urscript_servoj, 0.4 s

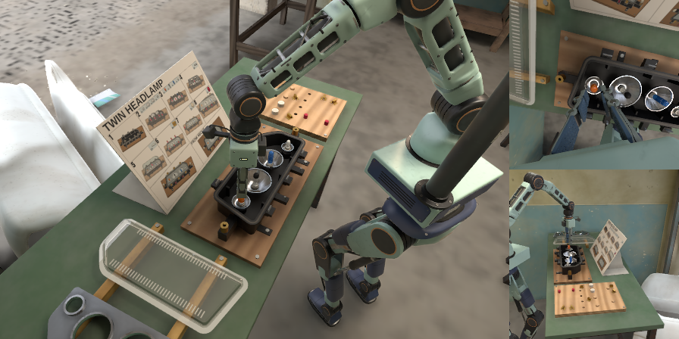R joints -65 38 10 92 -8 52 17, 197 511 116, 0 -1 -100, 88 -48 1, 28. Torso joints 392. Base. Camera -259 779 765, 56 -37 -74, -49 -87 6
servoj([-1.1286, 0.6625, 0.1805, 1.5988, -0.1472, 0.9018, 0.2916])
rq_move(204)
set_torso([0.392])
set_base([0.000, 0.000, 0.0000])

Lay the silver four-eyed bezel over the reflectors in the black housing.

servoj([-1.1284, 0.6564, 0.1819, 1.5925, -0.1460, 0.9165, 0.2902])
